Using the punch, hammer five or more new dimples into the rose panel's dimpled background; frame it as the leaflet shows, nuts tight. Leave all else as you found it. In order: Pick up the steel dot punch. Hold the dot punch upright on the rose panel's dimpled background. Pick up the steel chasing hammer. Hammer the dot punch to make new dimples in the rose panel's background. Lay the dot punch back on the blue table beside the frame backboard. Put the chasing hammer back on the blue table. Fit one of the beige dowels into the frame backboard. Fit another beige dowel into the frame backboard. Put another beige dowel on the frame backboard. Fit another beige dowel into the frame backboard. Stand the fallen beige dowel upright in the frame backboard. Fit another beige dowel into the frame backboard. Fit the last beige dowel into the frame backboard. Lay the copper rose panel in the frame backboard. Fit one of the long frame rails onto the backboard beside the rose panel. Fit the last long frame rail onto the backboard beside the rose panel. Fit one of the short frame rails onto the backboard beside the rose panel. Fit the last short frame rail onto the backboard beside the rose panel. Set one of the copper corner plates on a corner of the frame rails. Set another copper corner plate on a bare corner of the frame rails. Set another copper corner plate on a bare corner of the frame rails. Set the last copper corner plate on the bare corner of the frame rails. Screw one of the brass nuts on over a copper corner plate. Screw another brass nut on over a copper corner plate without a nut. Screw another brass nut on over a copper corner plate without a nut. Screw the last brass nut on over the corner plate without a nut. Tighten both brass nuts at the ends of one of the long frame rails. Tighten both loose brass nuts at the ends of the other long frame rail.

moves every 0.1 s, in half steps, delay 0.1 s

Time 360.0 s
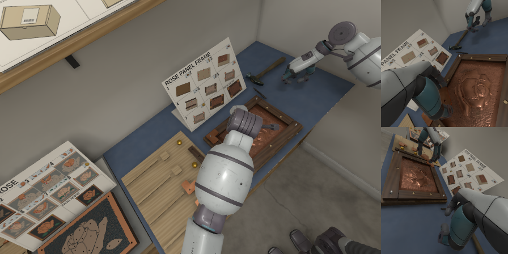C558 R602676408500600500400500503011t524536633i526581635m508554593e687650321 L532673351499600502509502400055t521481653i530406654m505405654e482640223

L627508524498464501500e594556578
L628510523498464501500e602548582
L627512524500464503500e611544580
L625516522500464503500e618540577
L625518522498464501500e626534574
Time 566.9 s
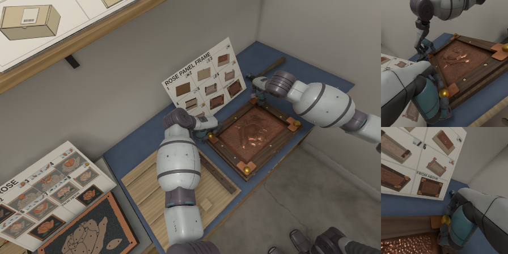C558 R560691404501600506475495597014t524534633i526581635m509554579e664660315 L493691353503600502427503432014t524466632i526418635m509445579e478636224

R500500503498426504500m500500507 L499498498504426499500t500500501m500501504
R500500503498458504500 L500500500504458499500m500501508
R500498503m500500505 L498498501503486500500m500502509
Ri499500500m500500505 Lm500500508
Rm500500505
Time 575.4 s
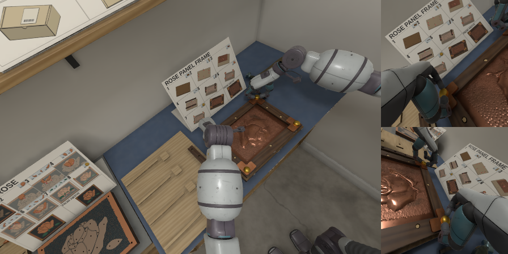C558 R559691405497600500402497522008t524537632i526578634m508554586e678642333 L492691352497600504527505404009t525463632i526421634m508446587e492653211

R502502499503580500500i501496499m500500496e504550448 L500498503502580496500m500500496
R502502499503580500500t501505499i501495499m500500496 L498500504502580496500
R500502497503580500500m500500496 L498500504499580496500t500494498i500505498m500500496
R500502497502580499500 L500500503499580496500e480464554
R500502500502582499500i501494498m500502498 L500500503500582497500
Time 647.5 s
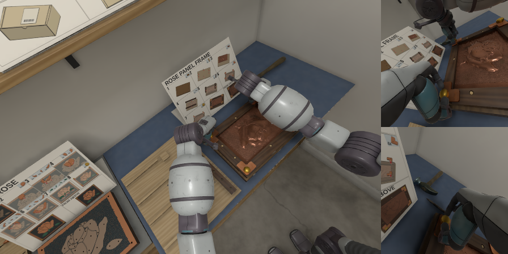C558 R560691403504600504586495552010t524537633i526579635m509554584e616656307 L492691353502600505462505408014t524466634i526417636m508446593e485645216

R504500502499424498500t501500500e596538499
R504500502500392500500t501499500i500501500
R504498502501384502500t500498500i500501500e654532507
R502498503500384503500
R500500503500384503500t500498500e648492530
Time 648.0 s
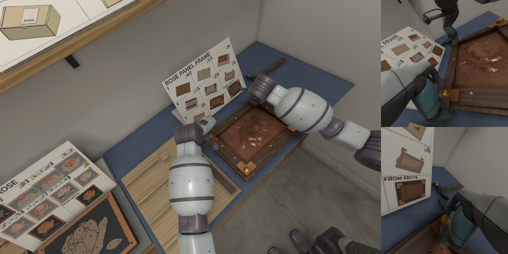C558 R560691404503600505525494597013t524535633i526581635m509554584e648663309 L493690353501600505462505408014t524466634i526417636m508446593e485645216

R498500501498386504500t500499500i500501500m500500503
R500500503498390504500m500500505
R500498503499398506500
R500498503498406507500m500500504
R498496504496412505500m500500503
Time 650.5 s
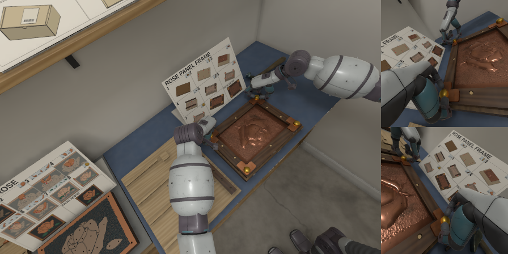C558 R559691404496600501413496549008t524537632i527578634m509554584e679647328 L493691353502600505462505408014t524466634i526417636m508446593e485645215

R500504497502588499500
R502504496503596498500m500501497
R503504498503604498500
R502504496502612496500
R499502496502616496500m500501499e359526460
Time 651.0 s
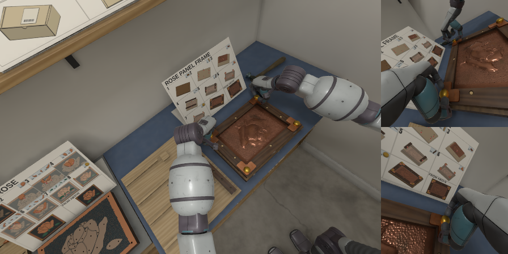C558 R560691404498600504483496598009t523538632i527579634m509555579e658661312 L493691353502600505462505408014t524466634i526417636m508446593e485645216

R495502496502616496500
R495504496501616494500e346484486
R495504496501618494500
R493502498501600494500t502503499i500498500
R496502498500556493500t501501500i500500501
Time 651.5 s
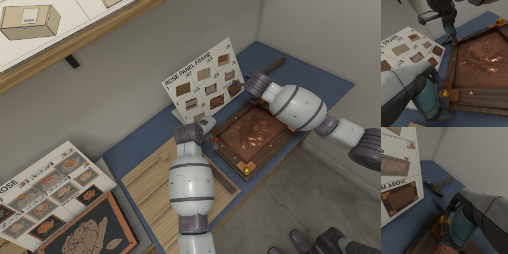C558 R560690403501600503578497562009t523537632i527578634m509556579e620657308 L493691353501600505462505408014t524466634i526417636m508446593e485645216

R499504498501502494500t500499500i500500499
R503506500500442497500i500500499e574528500
R504504502500398500500t500498500i500501499
R502500503500384500500t500498500i500501500
R500498503501384502500t500498500i500501500e653514517
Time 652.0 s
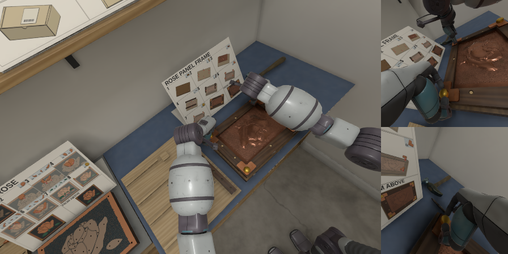C558 R560691403503600504550495586012t523535632i526580633m509556579e639662309 L493691353502600505462505408014t524466634i526417636m508446593e485646216

R500500503500384503500
R501502502498384504500
R500498503499388506500e627458548
R500496503499404506500
R501496502499444506500
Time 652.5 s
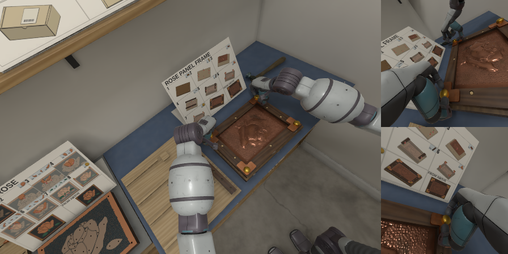C558 R560691404500600505451496587014t523534632i526581634m509556579e672654320 L493690353501600505462505408014t524466634i526417636m508446593e485645216

R500500500499480506500
R499502498498496504500i500500501m500499505
R500498500
Ri500500501
hold
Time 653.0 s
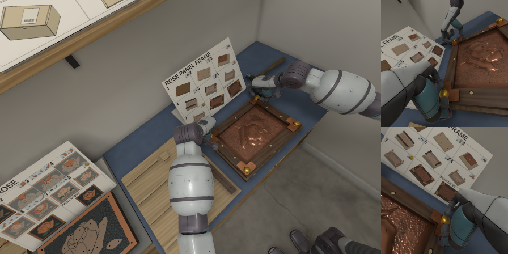C558 R560691404497600504437495578014t523534632i526581634m509554583e675653321 L493691353502600505462505408014t524466634i526417636m508446593e485645216

hold
Re490510490
Ri500500499e474528472
Re460538460
R498500501e454538454
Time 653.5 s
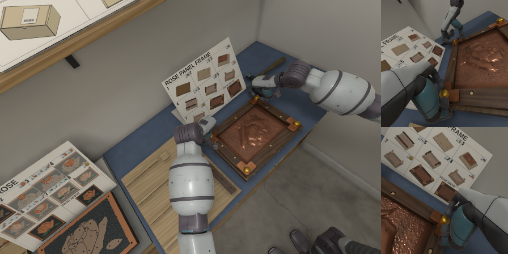C558 R560691404497600504437495578014t523534632i526581634m509555584e670658316 L493691353502600505462505408014t524466634i526417636m508446593e485646215

Re451534454
Rm500500501e449532453
Rt501500501i500501501m500500505e446530453
R500500500m500500507e444526454
Rm500500506e441522456
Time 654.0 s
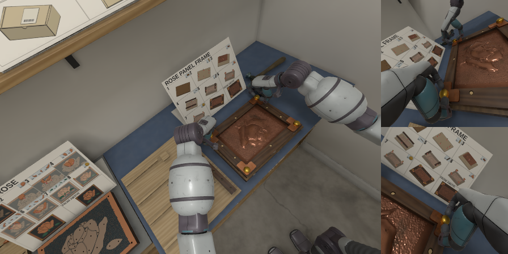C558 R560691404496600503437495578014t523534633i526582634m509554587e656666304 L493691353502600505462505408014t524466634i526417636m508446593e485645216

R500500500m500500504e438520456
Re437516457
Rm500500502e456510470
R500500500
hold
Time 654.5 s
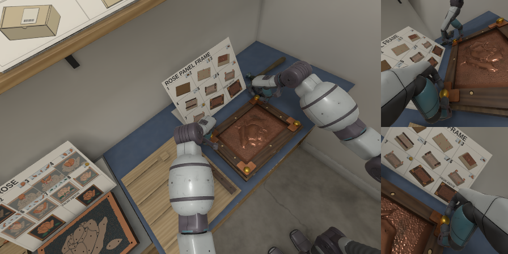C558 R559691404496600503437495578014t524534633i526582635m509554593e644670295 L492691353502600505462505408014t524466634i526417636m508446593e485646216

R501500502502500499500
hold
hold
R497502500500458500500
R496502501500418500500e557466577
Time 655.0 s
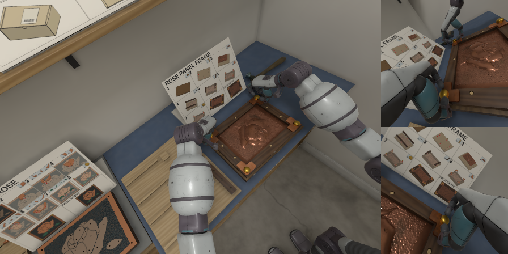C558 R559691404497600504434495575014t524534633i526582635m509554593e647669298 L493691353502600505462505408014t524466634i526417636m508446593e485646216

R501498504498400501500
R500500503497394502500e521438603
R498500504497388502500
R494498499498386501500
R496496501497386500500e437406600
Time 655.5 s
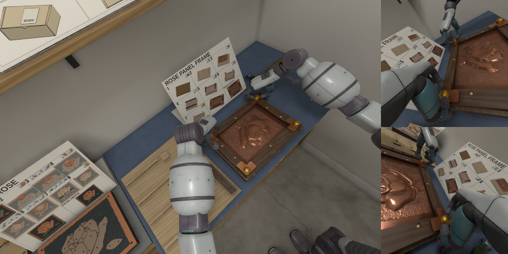C558 R559691404496600501401496488014t524534633i526582635m509554593e651652325 L493691353501600505462505408014t524466634i526417636m508446593e485646216

R497498500496386501500
R497496500496412501500t501504500i500497501
R498496501497458500500t501500500i500496501
R500498500499518498500i500495500
R503498500499576498500t500501499i500500499m500500499
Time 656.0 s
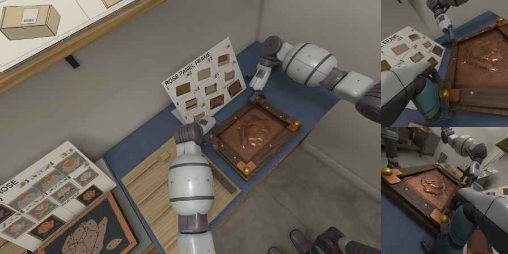C558 R558691404497600496432495427012t524534633i526579636m509554593e640638337 L492691353502600505462505408014t524466634i526417636m508446593e485646216

R506500501500608500500t500504498i500499498m500500497
R507498502501616502500t501507498i501497498m500499496
R506496501501616502500m500500496e549588395
R503498500501612502500t500505499i501495498m500500496
R502500499503608500500m500500496e494568393
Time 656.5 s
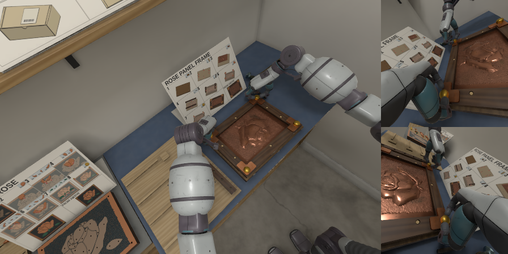C558 R559691404496600499401497517009t524537632i527579634m509554588e654660314 L493690353501600505462505408014t524466634i526417636m508446593e485645216

R503502498503604500500i500495499m500500496
R503504498503602500500m500500496
R502504499504602499500t502504499m500500496
R501506494503602498500t502502500i500498500m500500496
R498506494502596496500t503502500m500501499e411506443
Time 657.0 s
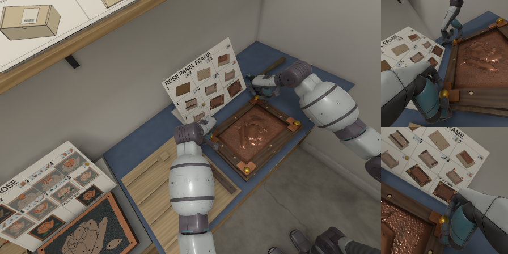C558 R560690404496600503457496590008t523537632i526578634m509554582e636671290 L493691353502600505462505408014t524466634i526417636m508446593e485646216

R498506494501590494500e442492485
R500506497501588494500m500500503e462484516
R502506496502590496500e471474546
R499504496500594497500t500501500e465464560
R498502497500602497500t500502500e446448572
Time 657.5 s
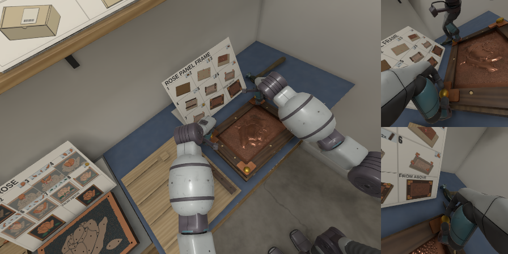C558 R560691403501600505539496592009t524537633i526579635m509554583e625666295 L493691353501600505462505408014t524466634i526417636m508446593e485646216

R495502496499606496500e436434582
R497500500499578496500t500501500i500499500e451444565
R500500500498536497500t500499500i500499500
R502500499499476498500i500501500
R503500500500420500500t501499500e602540497
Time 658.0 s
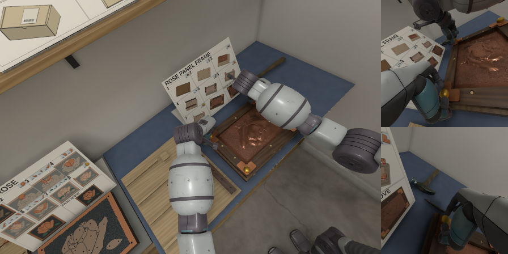C558 R559691403504600503585495552011t524536633i526580635m509554584e618657306 L492691353502600505462505408014t524466634i526417636m508446593e485646216

R504502502500390500500i500501499
R502498503500384500500t500498500
R501498504500384503500i500501500e652510518
R500500503498384504500i500501500
R501500502499386506500m500500502
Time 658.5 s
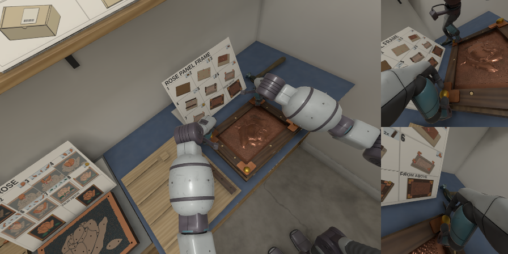C558 R560691404503600505501495600013t524534633i526582635m509554584e655662311 L493690353502600505462505408014t524466634i526417636m508446593e485645216

R501498502499390506500m500500505
R502496503499418506500m500500507e587456551
R501496504499462506500m500500505
R498502501498490504500m500500503
Rm500500502
